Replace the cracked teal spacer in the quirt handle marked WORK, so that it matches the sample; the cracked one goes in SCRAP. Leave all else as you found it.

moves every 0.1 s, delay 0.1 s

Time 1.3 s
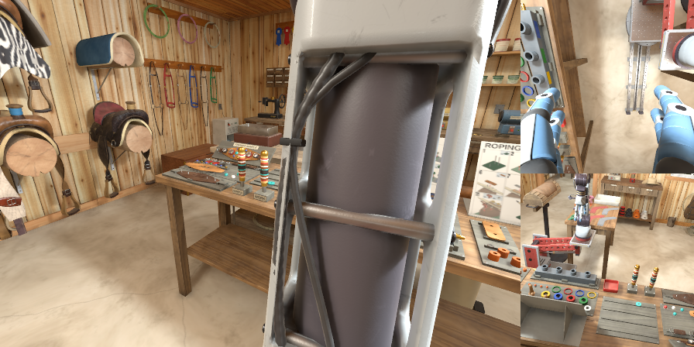C519 R557527379500600500446500416126t518426647i518574647m482574647r482426647e519478293

hold
B502500497
B508500489
B517500478
B526500467
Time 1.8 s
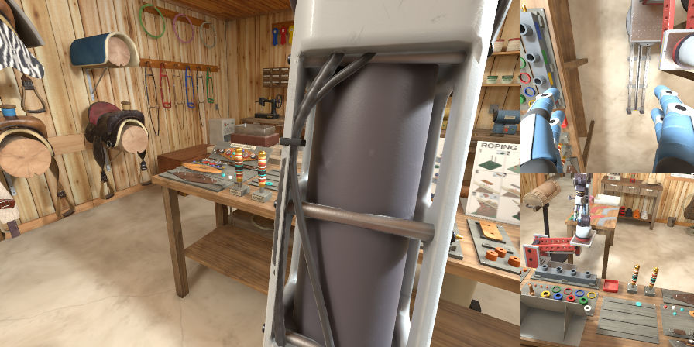C519 R557527380500600500446500416126t518426647i518574647m482574647r482426647e519478293

B534501458
B542503449
B549505441
B554507434
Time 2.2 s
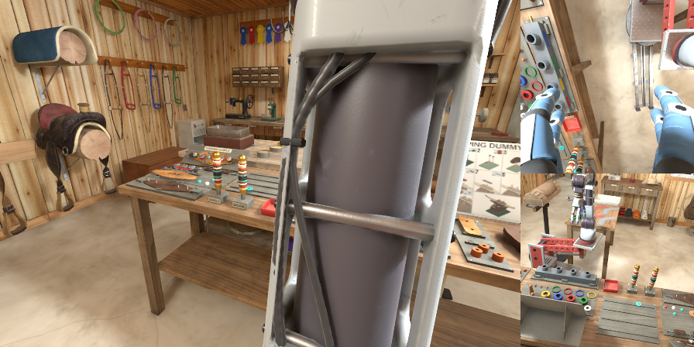C519 R559524377500600500444500417126t518426647i518574647m482574647r482426647e521475290

B559511430
B562515427
B564519425
B563523424
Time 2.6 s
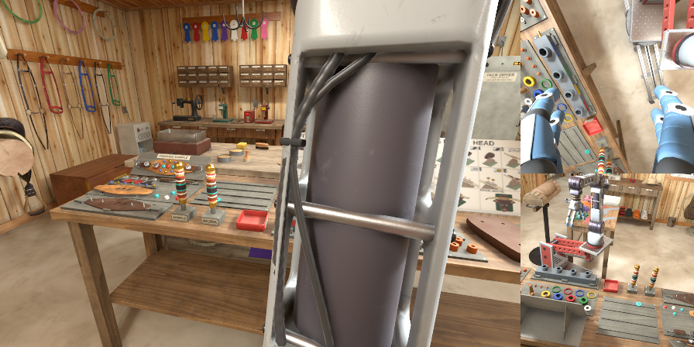C519 R557530380500600500444500417126t518426647i518574647m482574647r482426647e519481292

B561526426
B556528430
B551529435
B545528440
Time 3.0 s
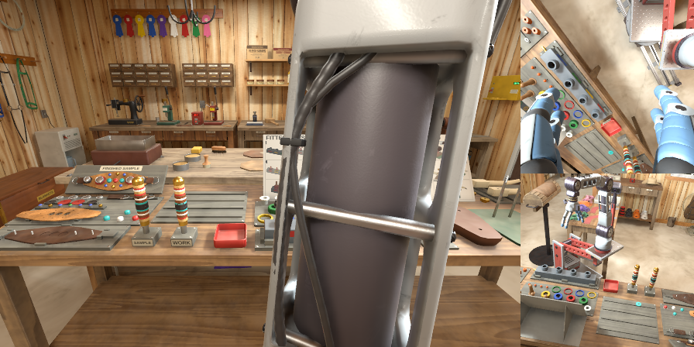C519 R557529379500600500444500417126t518426647i518574647m482574647r482426647e519480293

B538527448
B530524457
B522519467
B515513477
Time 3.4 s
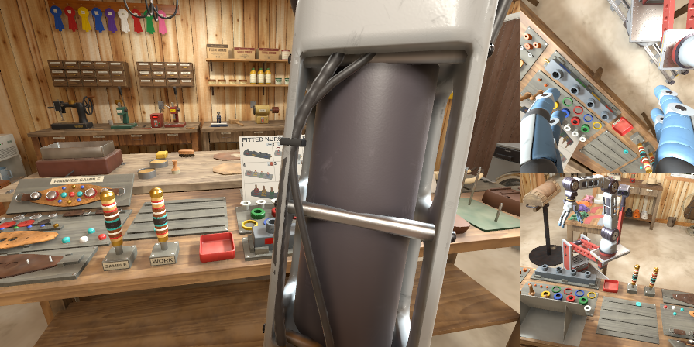C519 R553524378500600500445500416126t518426647i518574647m482574647r482426647e515475292

B508507488
hold
B500500499
B501501498
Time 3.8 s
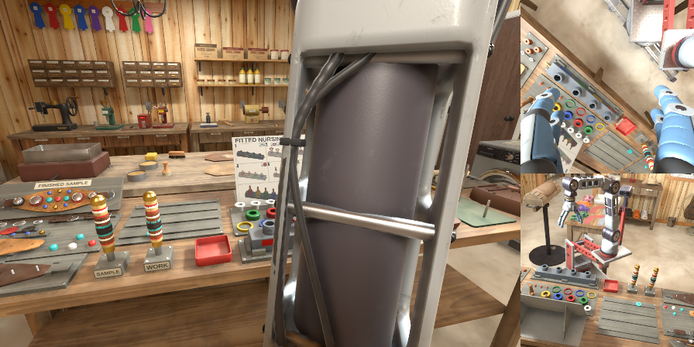C518 R555524384500600500447500415126t518426647i518574647m482574647r482426647e518475298

B502502497
B503503496
B503503495
B504504494
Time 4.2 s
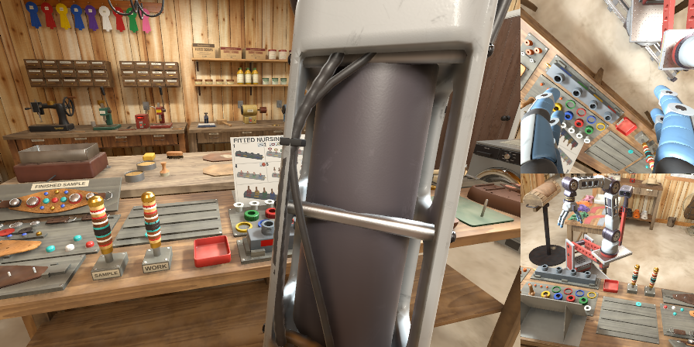C518 R555524383500600500447500415126t518426647i518574647m482574647r482426647e518475298

B504505493
B505505492
B506505492
B505506491
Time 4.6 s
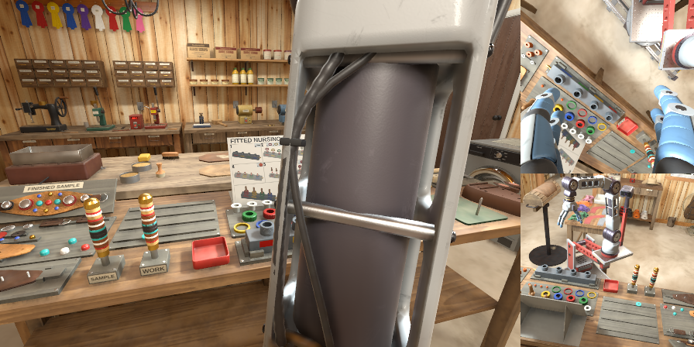C519 R557527378500600500445500416126t518426647i518574647m482574647r482426647e519477292

B505506490
B506506489
B507507489
B507508489
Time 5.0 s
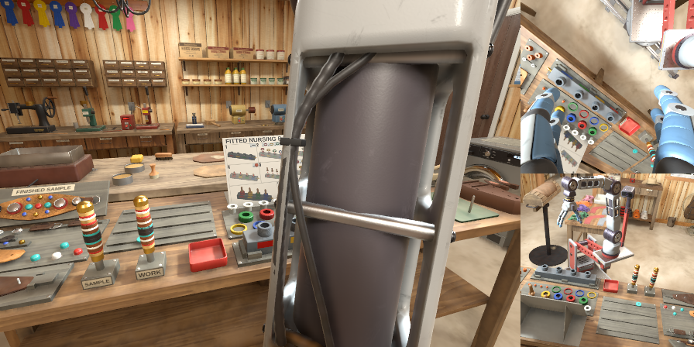C519 R558527379500600500446500416126t518426647i518574647m482574647r482426647e520478293

B506508489
B507507488
B507507488
B506508488
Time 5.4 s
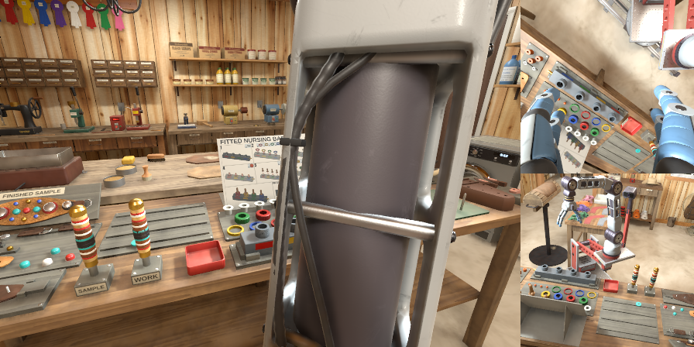C519 R559530377500600500446500416126t518426647i518574647m482574647r482426647e521481291

B506508488
B506508488
B506508489
B506507489
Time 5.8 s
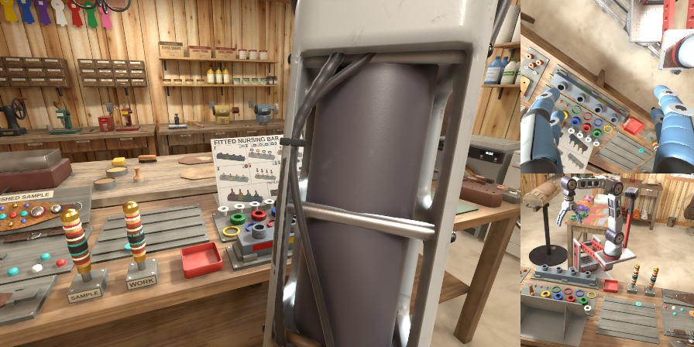C519 R552529379500600500444500417126t518426647i518574647m482574647r482426647e512479294

B506507489
B505507490
B505507491
B505506491
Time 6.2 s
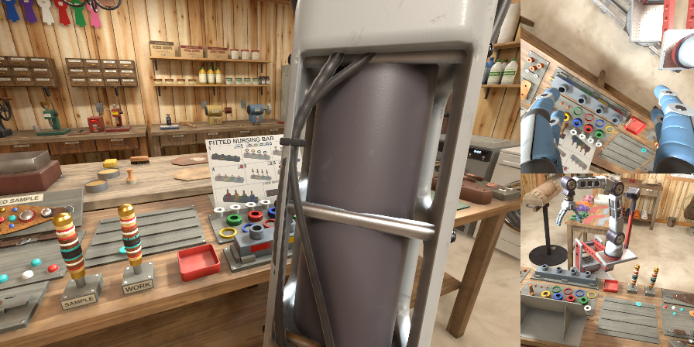C519 R557529378500600500446500416126t518426647i518574647m482574647r482426647e520480293

B504506491
B503505492
B503504494
B503504495
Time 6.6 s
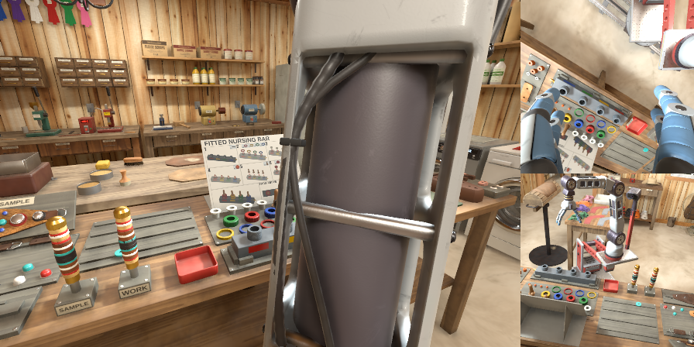C519 R555529378500600500446500416126t518426647i518574647m482574647r482426647e517480293

B502503495
B502503496
B501502497
hold
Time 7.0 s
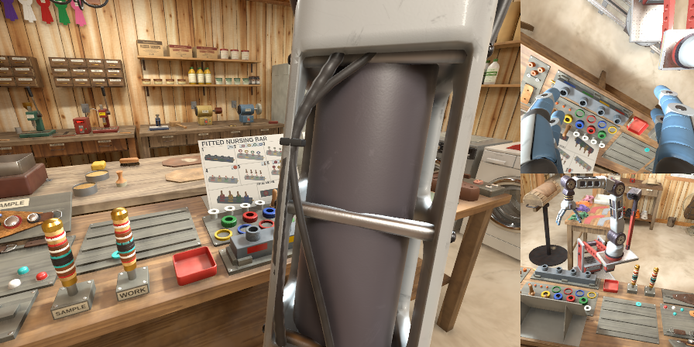C520 R558527378500600500446500416126t518426647i518574647m482574647r482426647e520477292

hold
hold
hold
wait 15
R486501499500514500500t500503500i500497500m500497500r500503500
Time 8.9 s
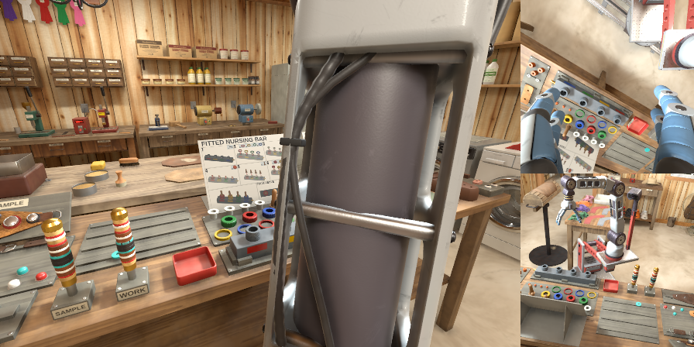C520 R558527378500600500446500416126t518426647i518574647m482574647r482426647e520477292

R470503498500529500500t500506500i500494500m500494500r500506500
R459503497500539500500t500509500i500491500m500491500r500509500
R454504497500544500500t500510500i500490500m500490500r500510500
R451504497500547501500t500509500i500489500m500489500r500511500
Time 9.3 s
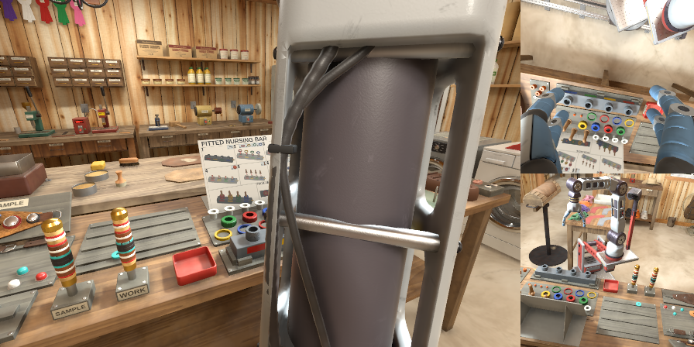C520 R545528377501600500414500448116t518434647i518566647m482566647r482434647e517477288

R451504497500548501500t500507500i500489500m500489500r500511500
R452504497500548501500t500506500i500489500m500489500r500511500
R452504497500547501500t500505500i500489500m500489500r500511500
R451504497500547501500t500506500i500489500m500489500r500511500
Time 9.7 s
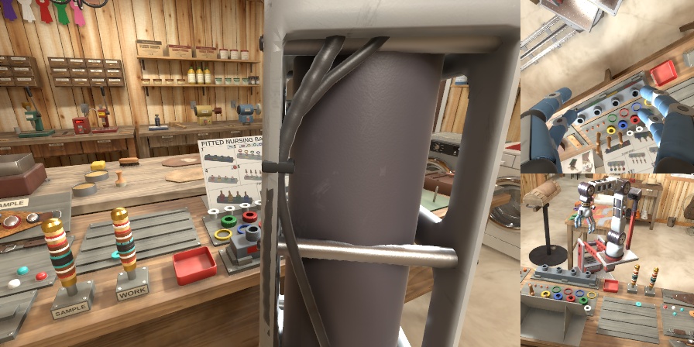C520 R523530376501600500401501517093t518444647i518553647m482553647r482447647e513476283

R451504497500548501500t500507500i500489500m500489500r500511500
R452504497500548501500t500508500i500489500m500489500r500511500
R452504497500548501500t500509500i500489500m500489500r500511500
R451505498500548501500t500509500i500488500m500488500r500512500
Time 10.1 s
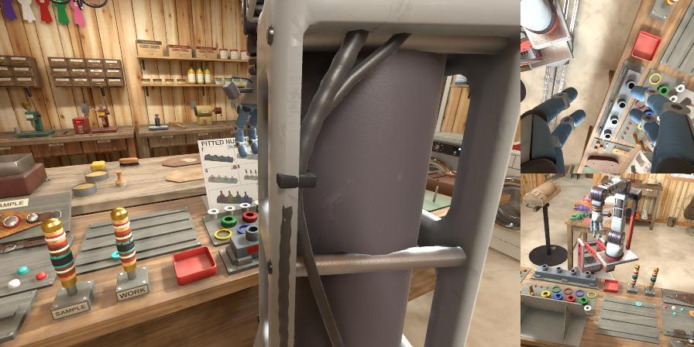C520 R502532375501600500437500577071t518452647i518540647m482540647r482460647e512476281

R451505498500548501500t500509500i500488500m500488500r500512500
R452504497500548501500t500509500i500489500m500489500r500511500
R452504496500548501500t500509500i500494500m500494500r500506500
R452504497500548501500t500510500i500496500m500496500r500504500
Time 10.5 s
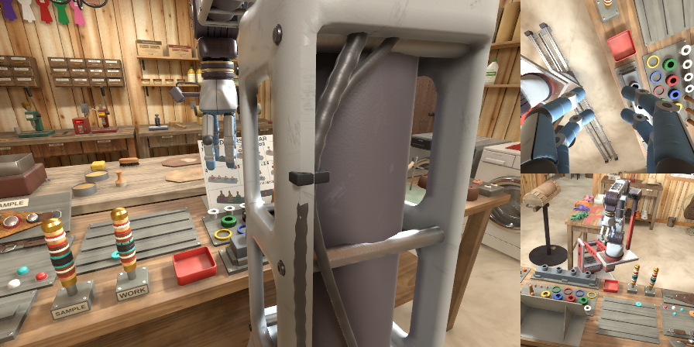C520 R480533373501600500504500600047t518464647i518526647m482526647r482474647e510476283

R452504498500548501500t500511500
R451504497500548501500t500507498i500488497m500488497r500512497
R450505497500549501500t500502500i500499500m500499500r500501500
R450504497500549501500t500502500
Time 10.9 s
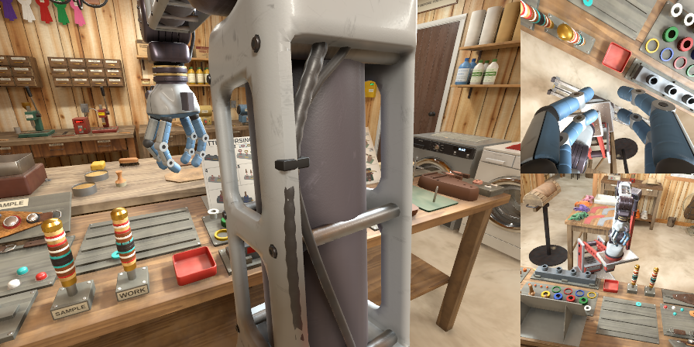C520 R459535372501600500569499573029t518475646i518520646m482520646r482480646e505477289

R449505497500550501500i500505501m500505501r500495501
R449505497500550501500
R452512497500551501500
R456523498500553501500
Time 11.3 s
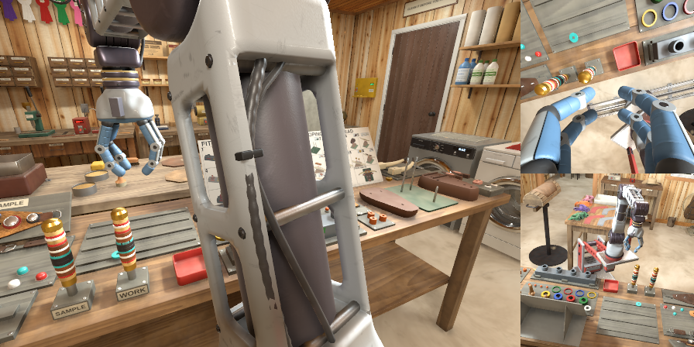C520 R437538371501600501600499507031t518476647i518523647m482523647r482477647e497479296

R467530498500547500500
R483530499500537500500
R495521500500524501500
R499509500
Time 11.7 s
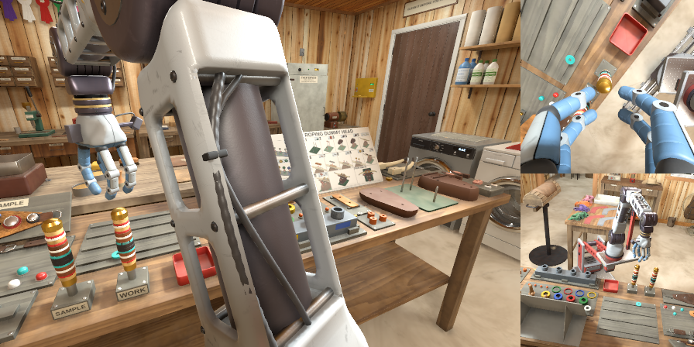C520 R425550371501600501584499446031t518476647i518523647m482523647r482476647e489482301

hold
R500499500500500500500
hold
hold
R500504503
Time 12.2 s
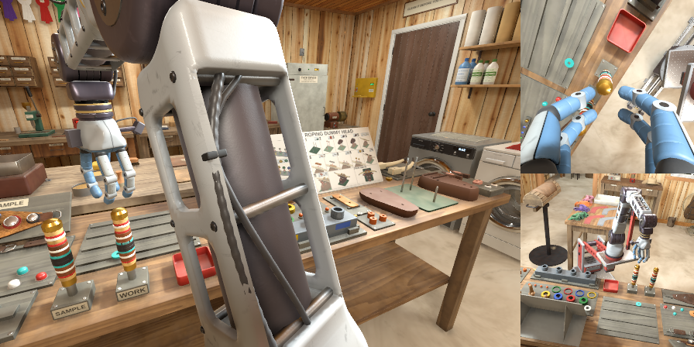C520 R425551371501600500582500443031t518476647i518524647m482523647r482476647e489482301

R500510507500501500500i500499500m500499500r500501500
R500518507t500504500i500496500m500496500r500504500
R500524503t500505499i500493498m500493498r500507498
R500524501t500501500i500498500m500498500r500502500
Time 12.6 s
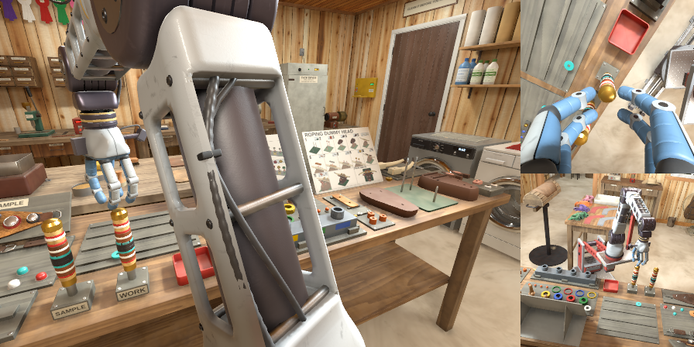C520 R425556373501600500581500442027t518478647i518522647m482522647r482478647e488482303

R500518500t500502499i500497499m500497499r500503499
R500510500t500506499i500492498m500492498r500508498
R500505500t500501500i500499500m500499500r500501500
R500503500t500503501i500498501m500498501r500502501
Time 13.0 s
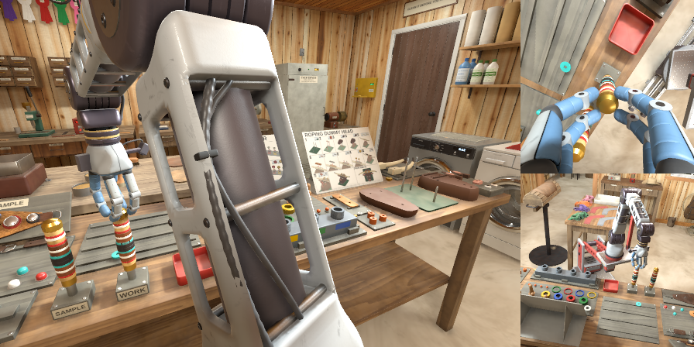C520 R425563373501600500581500442016t518483646i518515645m482516645r482485645e487483304

Rt500503501i500498502m500503502r500502502
Ri500497501m500502501r500503501
Rt500505500i500495500r500505500
Rt500504499i500494498m500493498r500506498
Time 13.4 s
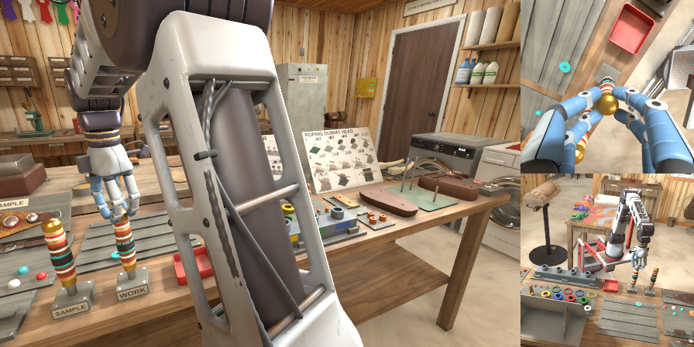C520 R425564373501600500581500442013t518486647i518514647m482518647r482486647e487483304

R500500500500485500500t500507497i500489495m500487495r500511495
R500500500500461500500t500509496i500485493m500483494r500515493
R500499500500446500500t500508496i500484493r500516493
R500498500500442501500t499507497i500485494r500515494
